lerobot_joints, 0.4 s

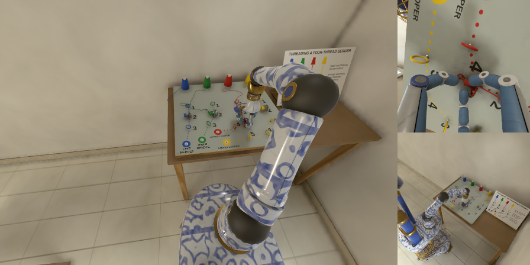R joints 38 33 26 89 -15 69 -1, 499 -163 802, -13 2 -99, 98 -12 -13, 21, tips 0 -19 133, 16 9 132, -16 9 133. Torso joints 348. Base. Head -6 51. Camera 15 142 1366, 62 -7 -78, -11 -99 0
{"j1.pos": 38.0, "j2.pos": 32.7, "j3.pos": 26.0, "j4.pos": 89.2, "j5.pos": -15.5, "j6.pos": 69.3, "j7.pos": -0.9, "grip.pos": 15, "thumb_x.pos": 0.0, "thumb_y.pos": -18.7, "thumb_z.pos": 133.1, "index_x.pos": 16.1, "index_y.pos": 9.2, "index_z.pos": 132.5, "middle_x.pos": -16.1, "middle_y.pos": 9.4, "middle_z.pos": 132.8, "t1.pos": 347.5, "forward.pos": 0.0, "left.pos": 0.0, "turn_left.pos": 0.0, "pan.pos": -6.5, "tilt.pos": 51.4}

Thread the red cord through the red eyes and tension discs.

{"j1.pos": 38.1, "j2.pos": 33.6, "j3.pos": 25.6, "j4.pos": 90.0, "j5.pos": -15.9, "j6.pos": 67.6, "j7.pos": -1.1, "grip.pos": 15, "thumb_x.pos": 0.0, "thumb_y.pos": -18.5, "thumb_z.pos": 133.0, "index_x.pos": 16.2, "index_y.pos": 9.2, "index_z.pos": 132.4, "middle_x.pos": -16.3, "middle_y.pos": 9.4, "middle_z.pos": 132.7, "t1.pos": 347.6, "forward.pos": -0.2, "left.pos": 0.0, "turn_left.pos": 0.0, "pan.pos": -6.4, "tilt.pos": 51.4}
